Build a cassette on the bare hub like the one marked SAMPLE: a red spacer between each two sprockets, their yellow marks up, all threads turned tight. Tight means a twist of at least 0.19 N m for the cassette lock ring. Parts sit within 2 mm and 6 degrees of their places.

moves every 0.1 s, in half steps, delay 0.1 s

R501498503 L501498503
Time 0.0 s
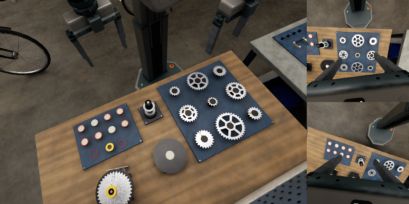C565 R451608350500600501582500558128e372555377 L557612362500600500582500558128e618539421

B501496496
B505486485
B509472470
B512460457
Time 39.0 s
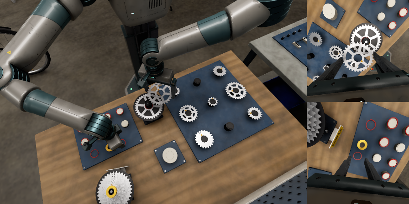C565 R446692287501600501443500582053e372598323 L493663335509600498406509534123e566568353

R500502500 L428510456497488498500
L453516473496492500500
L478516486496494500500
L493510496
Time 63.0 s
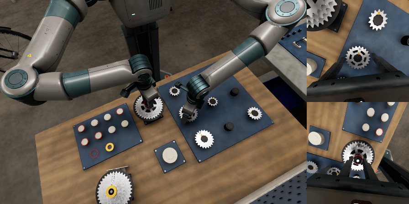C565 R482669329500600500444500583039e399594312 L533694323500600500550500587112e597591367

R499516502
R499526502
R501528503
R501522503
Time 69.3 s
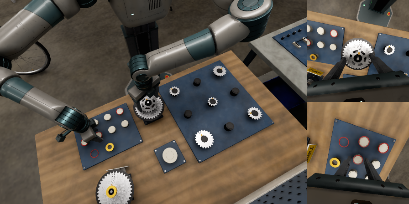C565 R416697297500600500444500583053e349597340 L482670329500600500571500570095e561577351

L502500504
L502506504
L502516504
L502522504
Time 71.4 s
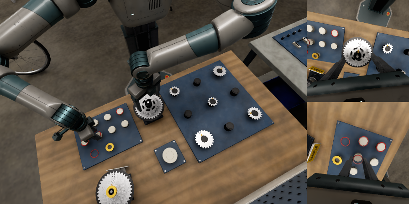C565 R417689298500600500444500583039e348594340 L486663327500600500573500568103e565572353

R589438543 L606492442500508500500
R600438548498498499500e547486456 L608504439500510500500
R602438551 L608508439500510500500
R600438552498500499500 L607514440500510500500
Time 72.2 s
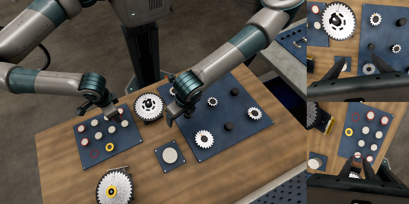C565 R451667314501600497443503582039e368590324 L522667305499600500580500560103e585579360

R612472555e604492445 L592566450498510499500
R614484556499500497500e613500449 L589568450498510499500
R611494557 L585566452498508499500
R595504549498500499500 L574556459498508499500
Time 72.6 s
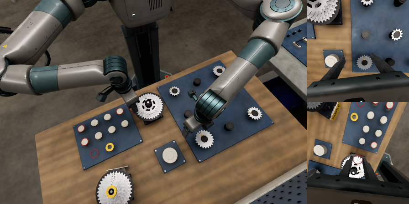C565 R471663323502600497444504582039e388589315 L539679296500600501584500555103e588589362

R572514539498500499500 L558544468498506499500
R541516524 L536526480
R519514512 L521514490498502499500
hold
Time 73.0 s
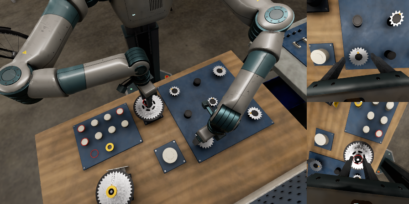C565 R483665329502600496443505582039e399591312 L549687290500600501585500552103e587593362

R499502502
hold
hold
hold
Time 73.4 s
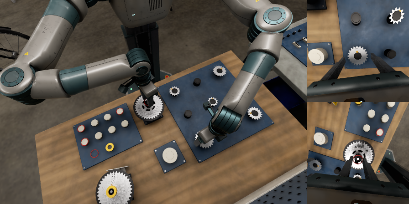C565 R483666329503600496443505582039e399592312 L549688290500600500586500552103e587594362

hold
hold
R499500502 L498496503
hold
hold
L499498502
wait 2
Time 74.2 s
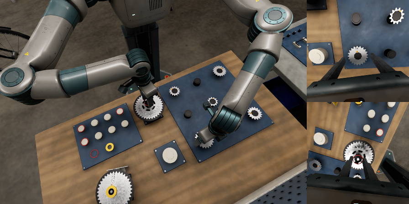C565 R483666329503600496443505582039e399592312 L549687289500600500586500552103e587594362

R500504504 L501512503
R498510506499500497500 L501524503
R500514504 L501528503
R501512503501500498500 L502522501
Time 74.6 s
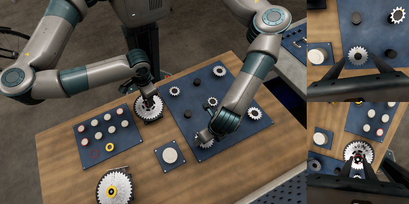C565 R482667329503600496444505582039e398593312 L549690289500600500586500552103e586596361

L501514503
R504502500502500501500 L501510503
R503502502505500503500 L501504503
R501502503508500505500 L501502503
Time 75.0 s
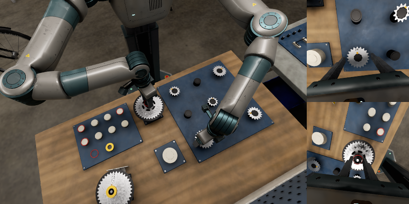C565 R483669329504600497443505582039e398594312 L549693289500600500586500552103e586597361

hold
hold
hold
hold
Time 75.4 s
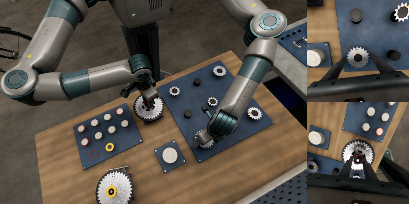C565 R483669329501600501443500582039e399594312 L549694289500600500586500552103e586598361

R501506503 L502498504
R501514503
R501522503
R501522503
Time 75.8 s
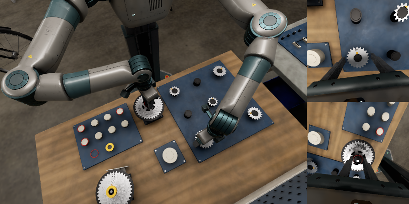C565 R483671329501600501443500582039e399596312 L549694289500600500586500552103e586598361

R499516502
R499508502
hold
R501500503499500502500
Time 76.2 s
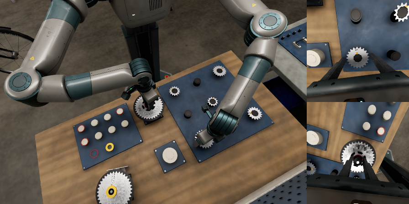C565 R483674329501600501443500582039e399597312 L549694289500600500586500552103e586598361

R501500503499500502511 L501498503500500500460
L501498503500500500460
L501498503500500500460
L501496503500500500490
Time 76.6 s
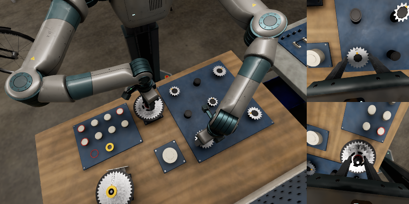C565 R483674329501600500443500582050e399597312 L549694289500600500586500552085e586598361

R501496503 L501496503500500500490
R501486503 L501490503500500500490e496492500
R501470503500500500503 L501482503
R499446502e499464497 L501468503
R491430496e487454499 L497460505
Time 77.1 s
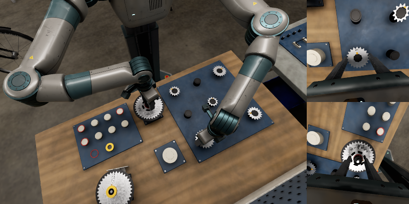C565 R483670329501600500443500582053e399594312 L550691289500600500586500552085e586595361

R466438476e460460507 L481446514499502502500
R435460453e426474519 L462440526
R413484435e405488529 L434436541498504503500
R403498429e404494536 L412438553
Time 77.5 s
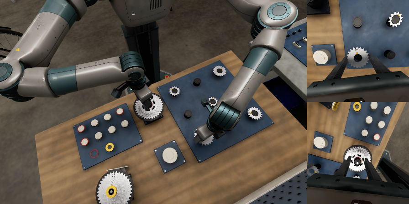C565 R473662322501600500443500582053e388588315 L544682293499600499586501551085e588588362

R402508427e409500539 L402438561500504504500
R402516427e415504540 L401440562500506504500
R405526430499500502500e426508538 L401442562500506504500
R408534432e437508536 L399442561500506504500
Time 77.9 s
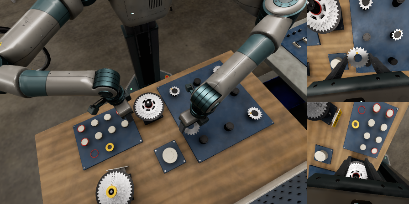C565 R456664308501600501443500582053e371588322 L526671303497600498588503548085e587580361

R413542432 L397448565498504506500
R412550434 L393458567498506506500
R413556435 L392474569
R415556436 L390484567500506504500
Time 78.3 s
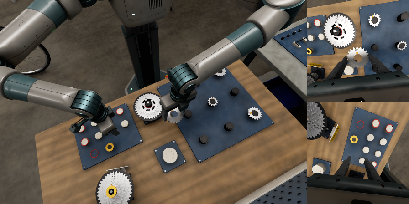C565 R442672297501600501443499582053e364590327 L509664313495600497589506545085e584576360

R415556436 L390494567500506504500
R415556436 L393500567498506506500
R415556436 L410508559
R418554438 L430514546500504504500
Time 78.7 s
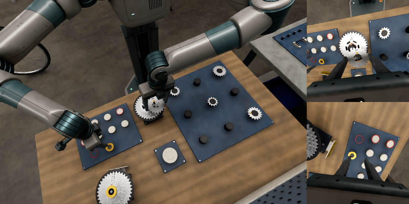C565 R424684284501600501443499582053e357595332 L488664326492600496590509542085e571576355

R429546447e498512503 L461516527
R444536457 L484514514
R467522474 L497506505499500502500
R483510486 L501502503499500502500
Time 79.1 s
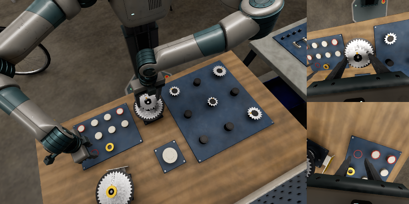C565 R414691276501600501443500582053e356596333 L483666329491600496591510541085e568578353

hold
R497498501
hold
R501498503499500502500
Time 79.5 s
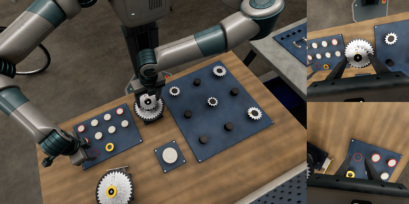C565 R412692275501600500443500582053e356597333 L482666329490599496591510541085e568578353

hold
L502498504
hold
hold
hold
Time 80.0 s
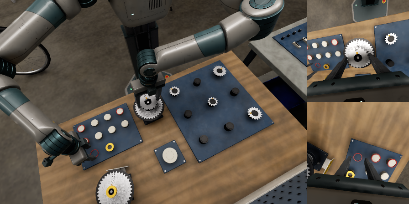C565 R412692275500600500443500582053e356597333 L483666329490599496591510541085e568578353

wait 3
R503496502
hold
hold
L503498502
hold
hold
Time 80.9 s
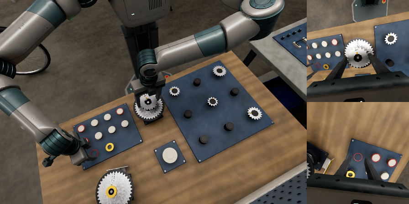C565 R412692275500600500443500582053e356597333 L483666329490599496591510541085e568578353

R501514503 L501504506
R501530503 L503510507
R501538503 L503512507
R501530503 L502510504
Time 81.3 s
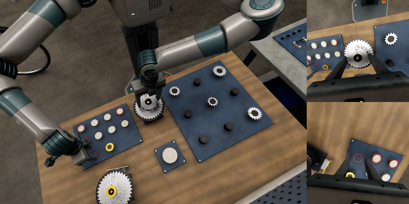C565 R412696275500600500443500582053e357598333 L483668329490599496591510541085e569579353

R501520503 L498506503
R501512503 L494502501
R501506503 L494500498e492502497
R501504503 L496500495500502500500e492502497
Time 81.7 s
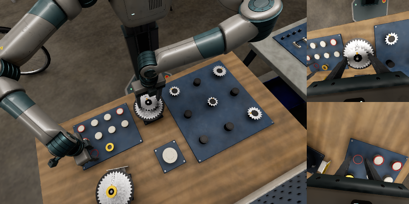C565 R412700275500600500443500582053e358600333 L483669329491599496590510541085e568580353

L497502501502502497500e486500496
L500502504504502491500e474496493
L501502506505500489500
L502500504506498487500
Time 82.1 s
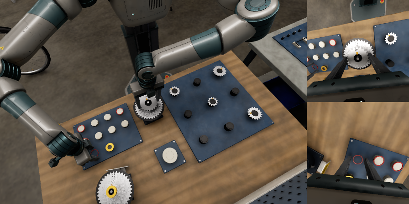C565 R412700275500600500443500582053e358600333 L483669329494600498591506541085e566579353

hold
L502500504503498495500
hold
L502498504
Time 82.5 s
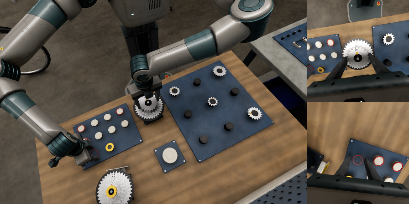C565 R412700275500600500443500582053e358600333 L483670329500600500591500542085e561578351

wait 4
L502500504
hold
hold
hold
L502504504
L502512504
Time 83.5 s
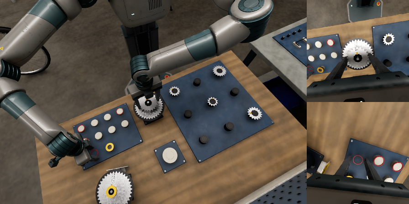C565 R412700275500600500443500582053e358600333 L483670329499600500591500542085e561578352

L502518504
L502520504
L502514504
L502508504
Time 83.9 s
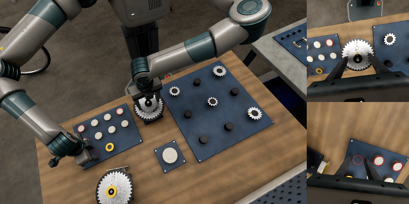C565 R412700275500600500443500582053e358600333 L483673329499600500591501542085e561581351

hold
hold
R501496503500500500460 L502500504500500500511
R501496503500500500460
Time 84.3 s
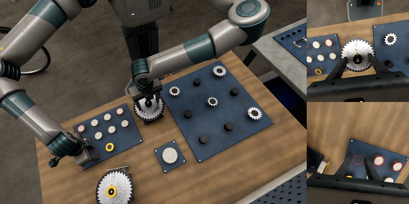C565 R412700275500600500443500582053e358600333 L483674329499600500591500542085e561581351

R501496503500500500460
R502500501
L501496503
R503492502 L501486503
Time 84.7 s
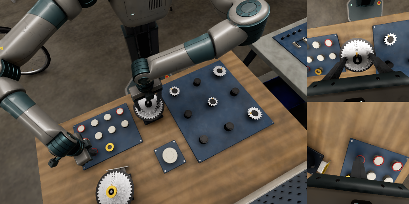C565 R412700275500600500443500582000e358600333 L483674329499600500591500542096e561581351

R502482504 L501470503500500500496
R501458503 L504444505
R504436505 L512428510500502500500
R518426516 L542438527500504500500
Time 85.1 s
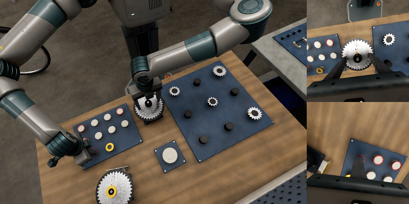C565 R412698275500600500443500582000e357599333 L483670329499600500591500542092e562578352

R539430532498500499500 L577460547500504500500e574466526
R563438550 L603486561500504500500e596480535
R584444566 L613498565500504500500e605486544
R593446574e523480479 L613506568500506500500
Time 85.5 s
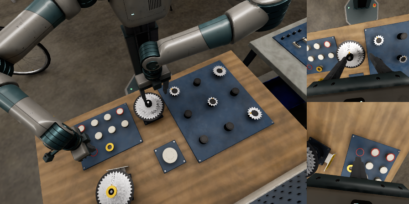C565 R418686279501600499443501582000e355595334 L494662335499600500592501540092e574571356

R595448575498500499500 L611508568
R593448577 L609512567501504498500
R595450578 L609518567501504498500
R595448578501500498500 L609526567501506498500
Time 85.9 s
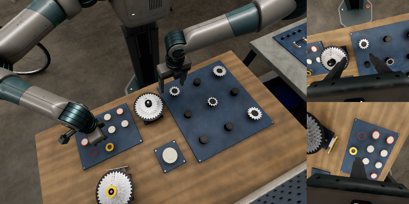C565 R437675293501600498443503582000e361592329 L516664348499600499593501537092e598571369

R596448576 L609532567e595518575
R596450576499500497500 L607536566501504498500e590518579
R598456577 L605536565501504498500e590518586
R599466580 L605536565501506498500e587520594
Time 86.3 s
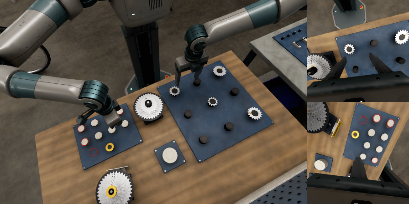C565 R452667305502600497444503582000e368590324 L533669358499600499594501535092e611573379

R600474581 L605536565e583524603
R602484582498500499500e605498455 L607538564501506498500e581524611
R600494578 L607538564e576522618
R586504567 L607536564500504500500e566516623
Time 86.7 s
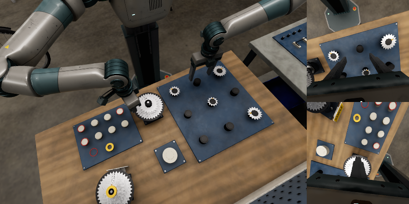C565 R472662320502600496444505582000e388589315 L554676371500600500595501531092e630579403

R564516553 L605538565500504500500e558516628
R534518532 L604536564501506498500e554522634
R514512516e515510495 L599532561e545534638
R501508506e503508499 L584530554501504498500
